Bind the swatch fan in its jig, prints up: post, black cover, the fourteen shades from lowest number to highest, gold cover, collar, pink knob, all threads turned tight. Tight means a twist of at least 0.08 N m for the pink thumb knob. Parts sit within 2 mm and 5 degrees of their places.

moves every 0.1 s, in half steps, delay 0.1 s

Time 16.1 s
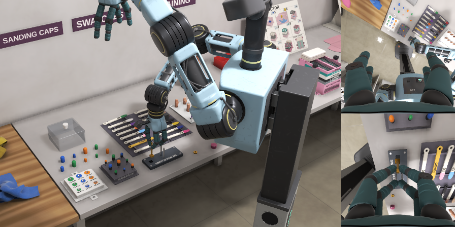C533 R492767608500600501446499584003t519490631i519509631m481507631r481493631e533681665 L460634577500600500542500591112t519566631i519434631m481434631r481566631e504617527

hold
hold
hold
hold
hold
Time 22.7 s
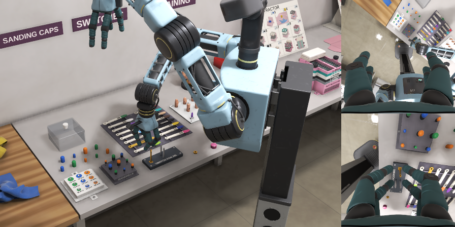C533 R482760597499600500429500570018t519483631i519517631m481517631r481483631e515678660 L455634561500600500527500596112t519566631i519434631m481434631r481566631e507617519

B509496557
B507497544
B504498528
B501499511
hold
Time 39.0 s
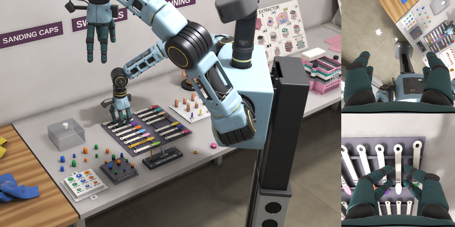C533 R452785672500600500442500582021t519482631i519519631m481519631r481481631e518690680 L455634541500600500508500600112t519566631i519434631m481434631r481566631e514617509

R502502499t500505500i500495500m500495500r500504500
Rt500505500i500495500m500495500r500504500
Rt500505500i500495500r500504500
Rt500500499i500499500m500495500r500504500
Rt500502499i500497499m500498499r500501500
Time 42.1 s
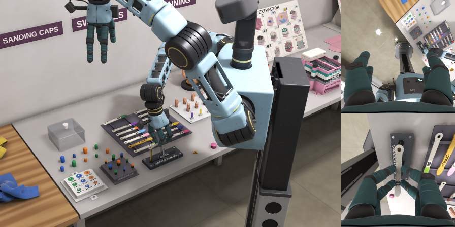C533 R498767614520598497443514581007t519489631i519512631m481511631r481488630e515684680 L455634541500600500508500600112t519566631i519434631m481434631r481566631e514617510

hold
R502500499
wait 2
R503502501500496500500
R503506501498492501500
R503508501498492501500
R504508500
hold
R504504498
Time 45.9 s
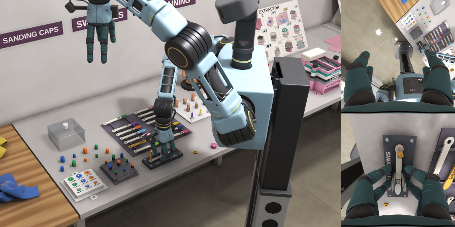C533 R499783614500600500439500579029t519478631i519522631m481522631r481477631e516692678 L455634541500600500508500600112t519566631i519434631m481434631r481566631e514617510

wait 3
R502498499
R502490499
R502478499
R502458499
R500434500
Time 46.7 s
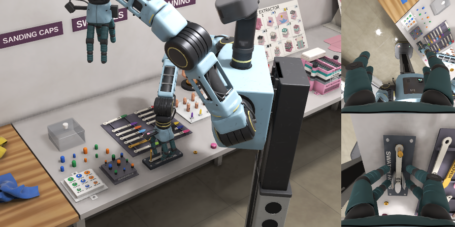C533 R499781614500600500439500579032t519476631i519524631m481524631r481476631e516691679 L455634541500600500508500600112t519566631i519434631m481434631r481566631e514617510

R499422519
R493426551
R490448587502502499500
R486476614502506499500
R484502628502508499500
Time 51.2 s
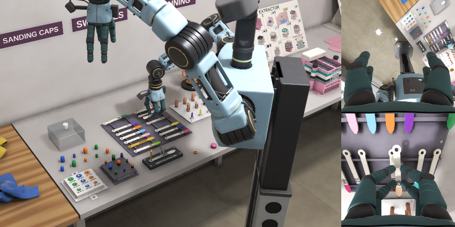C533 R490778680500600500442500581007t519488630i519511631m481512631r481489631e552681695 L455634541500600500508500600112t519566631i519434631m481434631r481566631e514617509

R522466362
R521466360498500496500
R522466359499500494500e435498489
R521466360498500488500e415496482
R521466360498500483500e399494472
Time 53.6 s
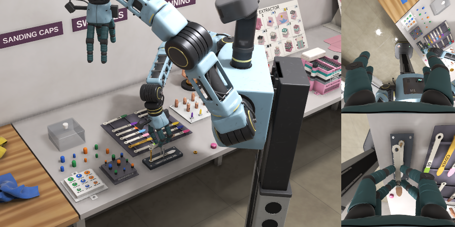C533 R498767613520598497443514581007t519488630i519511631m481512631r481489631e515683679 L455634541500600500508500600112t519566631i519434631m481434631r481566631e514617509

R504508503503508501500
R503508501
R502506499500502500500
R504504498
hold
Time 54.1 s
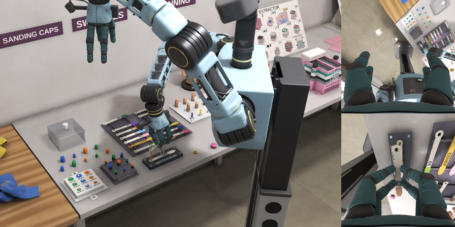C533 R498769614520598497446513583007t519488630i519511631m481512631r481489631e515684680 L455634541500600500508500600112t519566631i519434631m481434631r481566631e514617509

hold
R502500499
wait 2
R499502498500504500500
R498506496503508501500
R498512496503508501500
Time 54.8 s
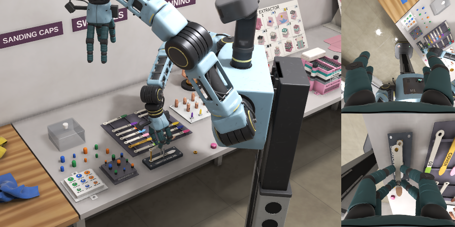C533 R498769614520598497447513584007t519488630i519511631m481512631r481489631e515684680 L455634541500600500508500600112t519566631i519434631m481434631r481566631e514617509

R501516497
R504530500501500511500
R507542501502496521500
R510550502503494532500
R511552499504494534500e500520496
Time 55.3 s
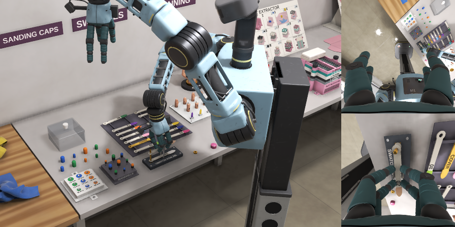C533 R498774614515599498448510585007t519488630i519511631m481512631r481489631e515686679 L455634541500600500508500600112t519566631i519434631m481434631r481566631e514617509

R508546498
R505538497
R502524499500498504500t500509497m500484493
hold
hold
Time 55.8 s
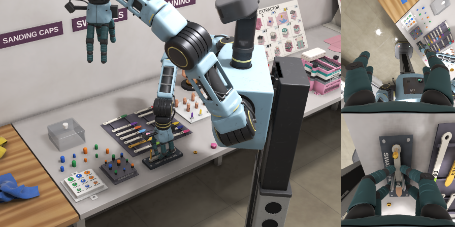C533 R499783614500600500445500584007t519488630i519511631m481512631r481489631e515690678 L455634541500600500508500600112t519566631i519434631m481434631r481566631e514617509

hold
hold
hold
Rt500505499i500492497m500492497r500508497
R502498499t500500499i500499500m500501500r500501500
Rt500498500i500502500m500502500r500498500
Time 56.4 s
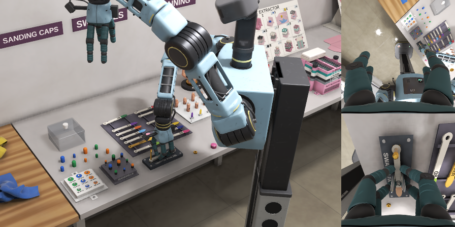C533 R499784614500600500445500583008t519487631i519511631m481512631r481489631e515690678 L455634541500600500508500600112t519566631i519434631m481434631r481566631e514617509

Rt500496500i500504500m500504500r500496500
Rt500490500i500512499m500510499r500488499
Rt500490500i500512500m500510500r500488500
Rt500494500i500509500m500507500r500491500
Ri500504500r500496500
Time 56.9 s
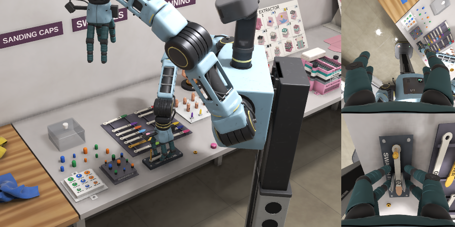C533 R499783614500600500445500583026t519478631i519520631m481521631r481480631e515690678 L455634541500600500508500600112t519566631i519434631m481434631r481566631e514617509

Rr500499500
hold
R502490499
R502476499
R502454499
R500430500
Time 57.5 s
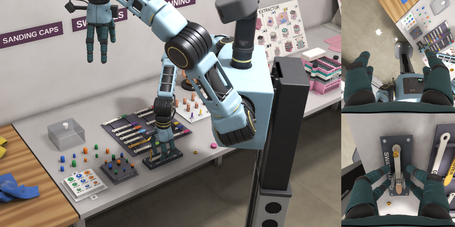C533 R499781614500600500445500583032t519476631i519524631m481524631r481476631e515690678 L455634541500600500508500600112t519566631i519434631m481434631r481566631e514617509

R486422516
R462428543500498500500
R437456570
R423492589
R416524594500498500500
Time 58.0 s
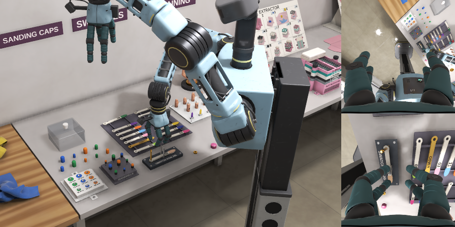C533 R494769619500600500444500583032t519476631i519524631m481524631r481476631e520683684 L455634541500600500508500600112t519566631i519434631m481434631r481566631e514617509

R416548594
R423556589503498501500e496508497
R432556577e485510490
R444546561502496504500
R460534544
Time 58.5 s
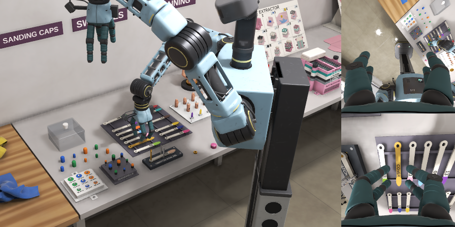C533 R476778639501600500443500582032t519476631i519524631m481524631r481476631e523683685 L455634541500600500508500600112t519566631i519434631m481434631r481566631e514617510

R477520528501498502500
R490510515
hold
hold
hold
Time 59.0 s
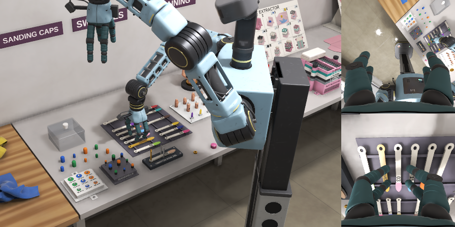C533 R472782644500600500442500582032t519476631i519524631m481524631r481476631e521684684 L455634541500600500508500600112t519566631i519434631m481434631r481566631e514617510

R500508500t500504500i500495500m500496500r500505500
R499516503
R499522503t500504500i500495500m500496500r500505500
R499520503t500501500i500499500m500499500r500501500
R500514500t500503499i500495498m500495499r500505498
R502506499t500502500i500498500m500498500r500502500
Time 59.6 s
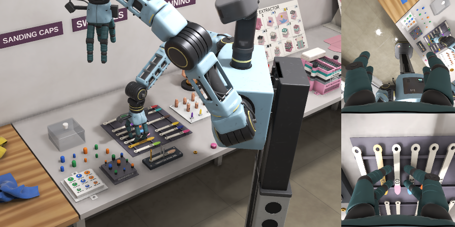C533 R471785645500600500442500582023t519480631i519519631m481520631r481481631e521686683 L455634541500600500508500600112t519566631i519434631m481434631r481566631e514617510

Rt500503500i500495499m500495499r500506499
Rt500506498i500490497m500490497r500511497
Rt500501500i500498500m500498500r500502500
Rt500498501i500503501m500503501r500496501
Ri500506502m500505502r500494502
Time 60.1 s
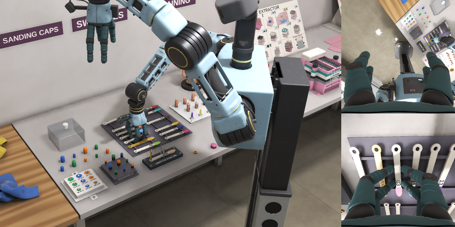C533 R471786645500600500442500582011t519485630i519512629m481514629r481488629e520686683 L455634541500600500508500600112t519566631i519434631m481434631r481566631e514617510

hold
Rt500504501i500497501m500497501r500503501
Rt500505500r500505500
Rt500506500i500495500m500495500r500506500
Rt500506500i500495500m500494500r500506500
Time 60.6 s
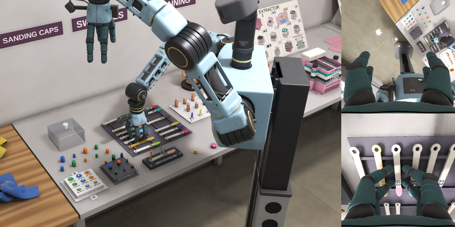C533 R471786645500600500442500582013t519486632i519515631m481515631r481485631e520686683 L455634541500600500508500600112t519566631i519434631m481434631r481566631e514617510

Rt500501500i500499500m500494500r500506500
Rt500503498i500494498m500495498r500505498
Rt500507497i500488495m500489495r500511495
Rt500511495i500482492m500484492r500516492
Rm500484492r500516492
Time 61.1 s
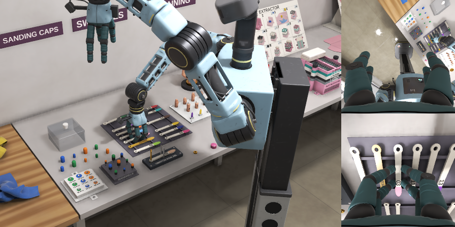C533 R471786645500600500442500582007t519489631i519512631m481512631r481489631e520686683 L455634541500600500508500600112t519566631i519434631m481434631r481566631e514617510

hold
R503492496
R503480496
R509464491
R518450479
R534440462499498498500
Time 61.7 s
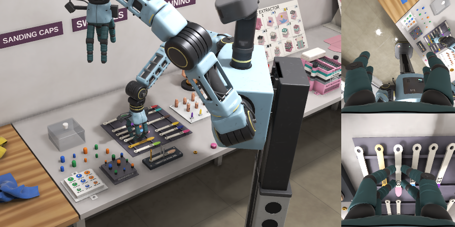C533 R472783644500600500442500582007t519489631i519512631m481512631r481489631e521685684 L455634541500600500508500600112t519566631i519434631m481434631r481566631e514617510

R550436441500498496500
R565436427500500491500
R571436417499500485500
R576446412497500481500e477482487
R576464410497500477500
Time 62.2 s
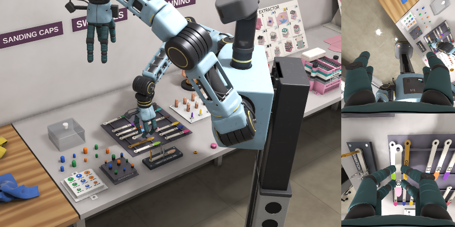C533 R483770632504600500442503582007t519489631i519512631m481512631r481489631e523681686 L455634541500600500508500600112t519566631i519434631m481434631r481566631e514617510

R573480416497500477500
R566494424498500479500
R554500440496500484500
R540502456
R526502473497500495500
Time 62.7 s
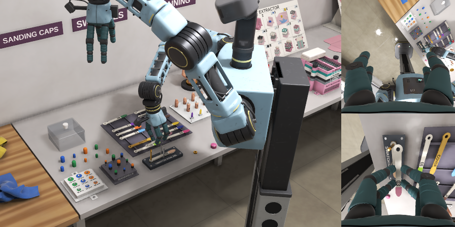C533 R496767616518598498443512581007t519489631i519512631m481512631r481489631e516681681 L455634541500600500508500600112t519566631i519434631m481434631r481566631e514617509

hold
R507500492
hold
hold
hold
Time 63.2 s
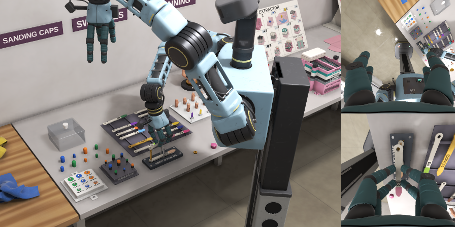C533 R498767614519598497443514581007t519489631i519512631m481512631r481489631e515682679 L455634541500600500508500600112t519566631i519434631m481434631r481566631e514617509

R503502501
R505504502
R505508502
R504508500
hold
R502504499
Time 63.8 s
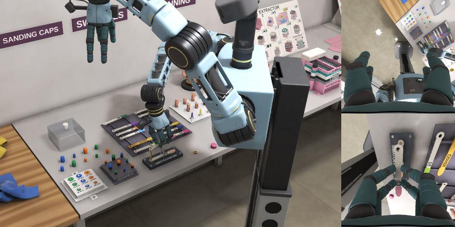C533 R499768614520598497443514581007t519489631i519512631m481512631r481489631e515683680 L455634541500600500508500600112t519566631i519434631m481434631r481566631e514617509

R502504499
R502502499
hold
hold
R499502498502504499500
R497506495502508499500
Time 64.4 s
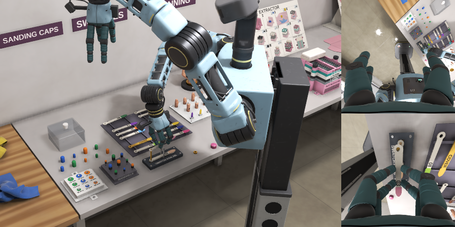C533 R499769614519598497443514581007t519489631i519512631m481512631r481489631e515683679 L455634541500600500508500600112t519566631i519434631m481434631r481566631e514617509

R497512495
R501516497501504502500
R504528500502498512500
R509540500503496523500
R512550501505494531500
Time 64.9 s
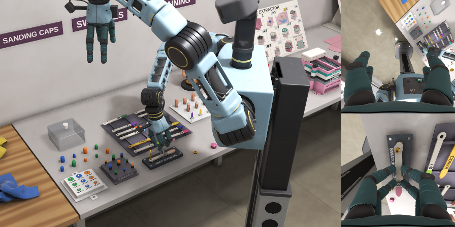C533 R498773614517599498445511583007t519489631i519512631m481512631r481489631e514684678 L455634541500600500508500600112t519566631i519434631m481434631r481566631e514617509

R509552500503494532500
R509546500503496523500
R504536498
R504522498501498506500
hold
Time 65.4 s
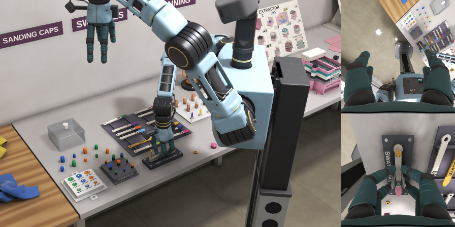C533 R499782614501600501442500581007t519489631i519512631m481512631r481489631e514689678 L455634541500600500508500600112t519566631i519434631m481434631r481566631e514617509

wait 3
Rt500507497i500487494m500488495r500512494
Rt500502499i500496498m500496498r500504498
Rt500499500i500501500m500501500r500499500
Rt500497500i500503500m500503500r500497500
Rt500495500i500505500m500505500r500495500
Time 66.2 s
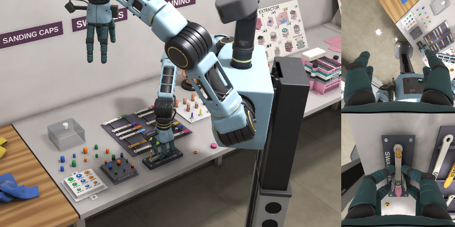C533 R499783614500600501441499581010t519488631i519513631m481513631r481488631e514690677 L455634541500600500508500600112t519566631i519434631m481434631r481566631e514617509

Rt500488500i500512500m500512500r500487500
Rt500490500i500510500m500509500r500489500
Ri500506500r500493500
hold
hold
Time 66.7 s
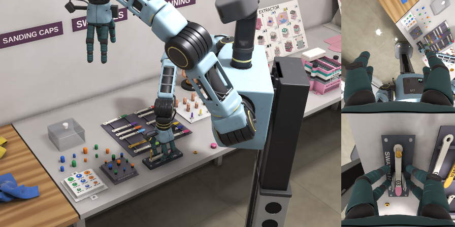C533 R499783614500600501441499581031t519476631i519524631m481523631r481476631e514690677 L455634541500600500508500600112t519566631i519434631m481434631r481566631e514617509

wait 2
R500496500
R502484499
R502466499500502500500
R503440501e508466516
R506420508500504500500
R517424541
